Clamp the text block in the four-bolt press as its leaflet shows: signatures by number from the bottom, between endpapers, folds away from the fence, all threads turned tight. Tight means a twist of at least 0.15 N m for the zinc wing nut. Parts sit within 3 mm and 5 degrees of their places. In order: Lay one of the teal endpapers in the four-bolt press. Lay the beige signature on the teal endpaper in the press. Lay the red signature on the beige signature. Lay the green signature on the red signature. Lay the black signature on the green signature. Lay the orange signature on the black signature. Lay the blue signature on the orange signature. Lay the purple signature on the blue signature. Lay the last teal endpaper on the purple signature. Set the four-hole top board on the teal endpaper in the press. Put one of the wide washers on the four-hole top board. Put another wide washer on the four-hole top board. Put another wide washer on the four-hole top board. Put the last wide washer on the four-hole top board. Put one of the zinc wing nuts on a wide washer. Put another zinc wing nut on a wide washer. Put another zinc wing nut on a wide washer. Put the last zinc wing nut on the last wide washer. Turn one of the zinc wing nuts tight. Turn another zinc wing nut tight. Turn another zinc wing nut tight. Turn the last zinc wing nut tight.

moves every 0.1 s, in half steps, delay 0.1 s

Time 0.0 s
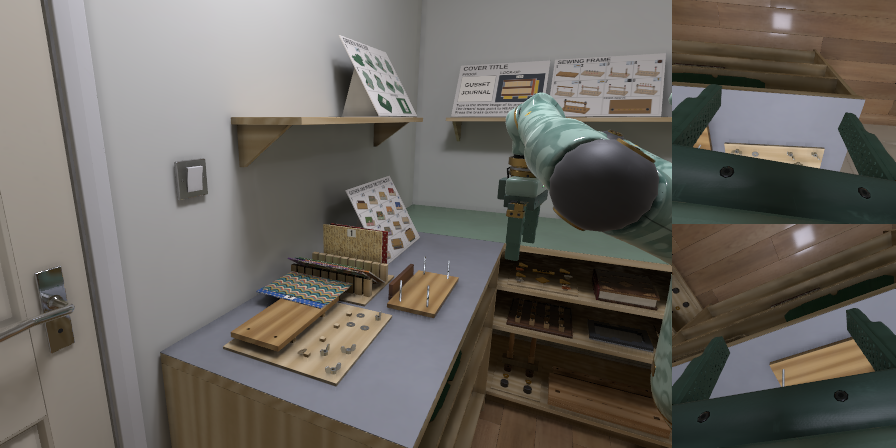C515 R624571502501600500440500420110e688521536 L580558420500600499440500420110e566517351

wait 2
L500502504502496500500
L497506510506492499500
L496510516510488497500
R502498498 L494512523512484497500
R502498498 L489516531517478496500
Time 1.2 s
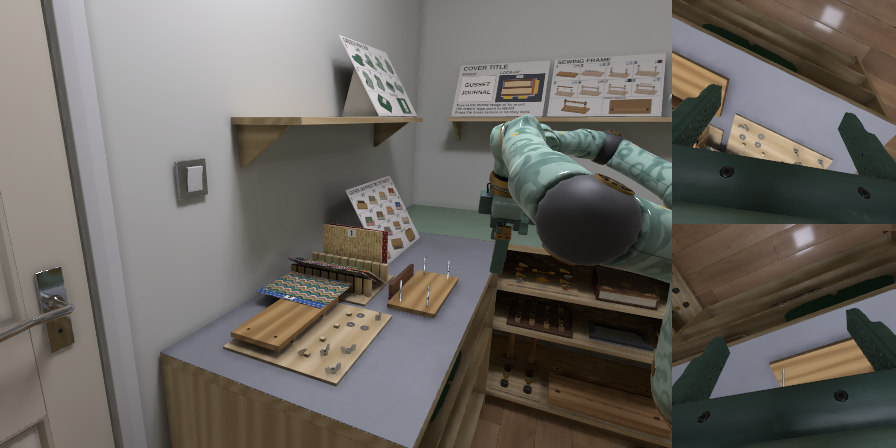C515 R624571502501600500440500420110e688521536 L573566436502595530474530408110e563528349

L457512566545464493500e494536481
Re498502500 L453506565549464493500e498538480
L447498565553464494500
L443490560557468494500
L444484552559472494500
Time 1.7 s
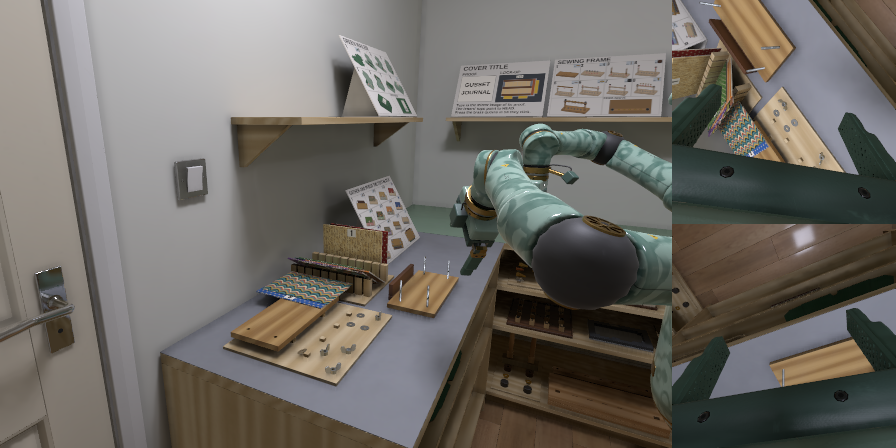C515 R624571502501600500440500420110e688521536 L561568452493577564503564423110e562536346

L445478542561478496500
L452470531562484499500
L464466520562490501500
L477466508558498502500
L494468495556506504500e516538465
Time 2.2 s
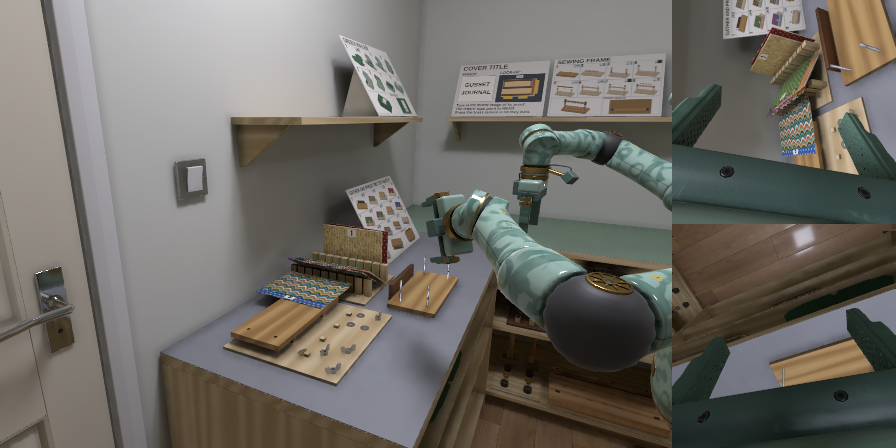C515 R624571502501600499440500420110e688521536 L549562461482534592514594468110e563549339

L512472483552516505500e520534464
L535482474546524507500
L552494465537530508500e522526466
L569510457529538509500e522520466
L584526449519546508500e521514470
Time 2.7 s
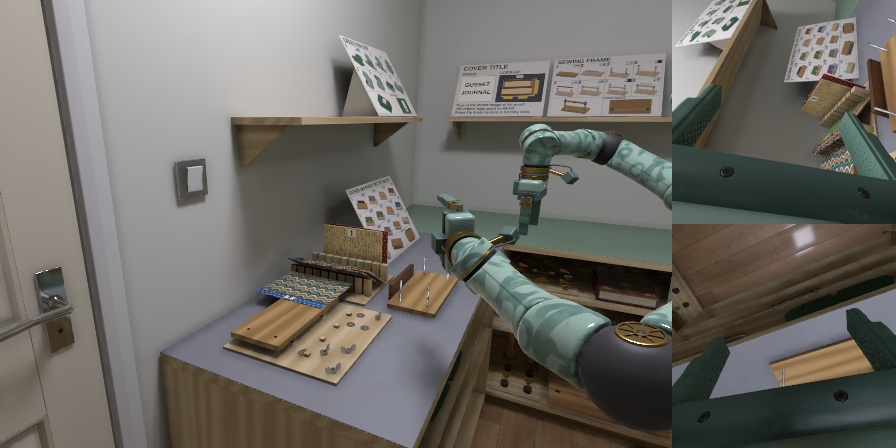C515 R624571502501600499440500420110e688521536 L558558454504491600506599508110e569559328

L593540441512550505500e521512470
L600552432504554504500e521512472
L600562426494556503500e521508474
L597568420486556503500e518502478
L592572413480554500500e518500478
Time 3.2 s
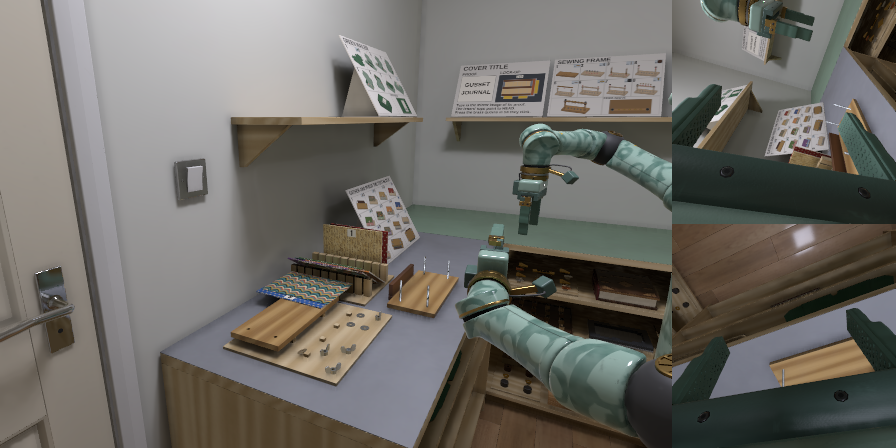C515 R624571502501600499440500420110e688521536 L583572436549491587507600506110e576561320

L584572408476552497500e516500480
L574568407472550497500e514498483
L564564408468546497500e511496487
L556556411466542496500e511496487
L547548414466538496500e509496489
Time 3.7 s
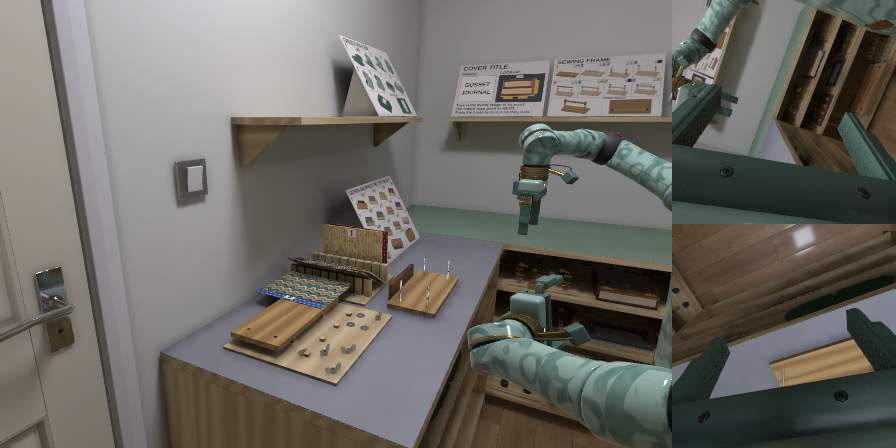C515 R624571502501600499440500420110e688521536 L601588415578506563509598481110e579560316

L538540422468534495500e507496491
L531532431472528495500e507494491
L524526442476522497500e505494494
L519520454480518498500e504502496
L512512465484514498500e502500498
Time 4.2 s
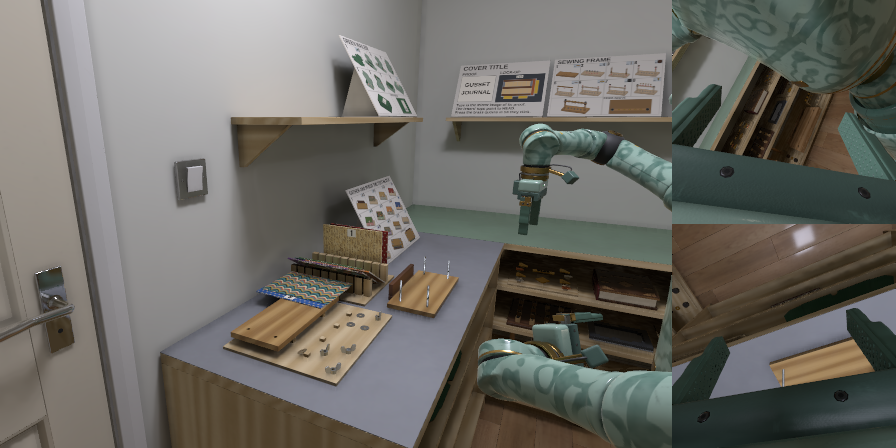C515 R624571502501600500440500420110e688521536 L610597397591515539505589455110e581558313

L508508477490510499500
hold
L502500496
hold
hold
hold
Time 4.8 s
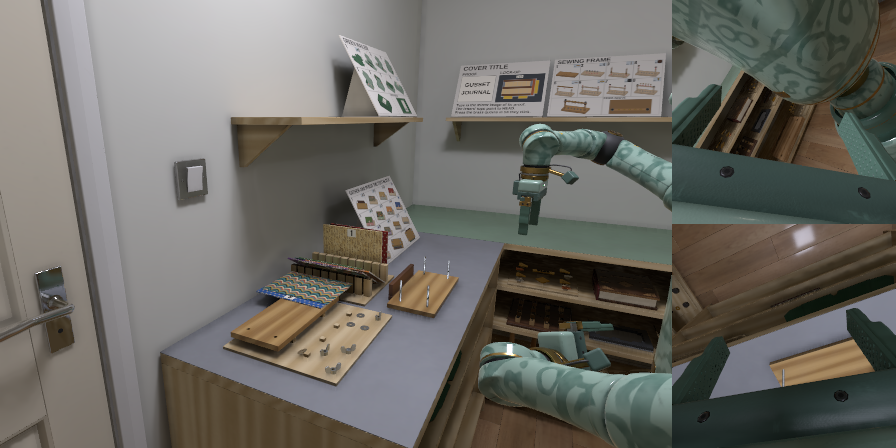C515 R624571502501600500440500420110e688521536 L611598392593516533503586450110e582558313

R500496500 L500496500
R502490498e502488496 L500490500e502496498
R502480498e505478494 L502482500e504488498
R502470498e505470492 L504472498e506480499
R502462498e507462491 L502464498e506472497
R502456500e507458489 L502458498e506470497
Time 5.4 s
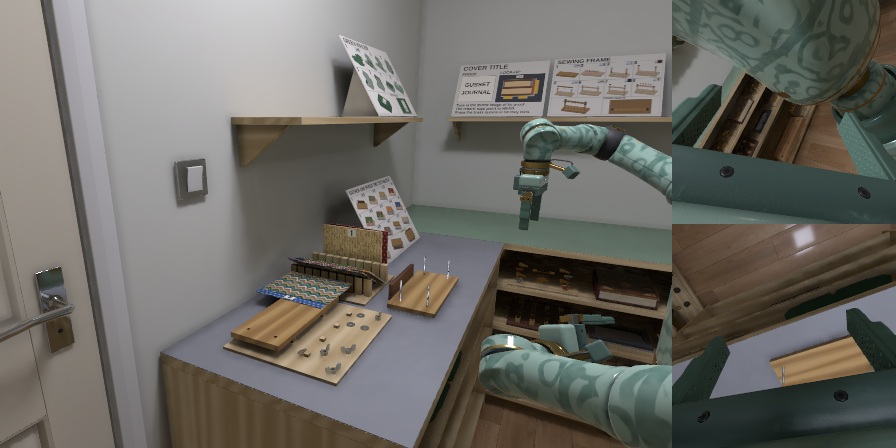C515 R624566502501600500441500420110e689514535 L612593392593516533503586450110e583554312

R500452500e507456489 L500452500e509468495
R502452500e507454489 L502452500e508466497
R502452500502500502500e507452489 L502452500500500502500e506464499
R502456498e505456490 L500456500e506466499
R500460500e505456490 L500460500e506468499
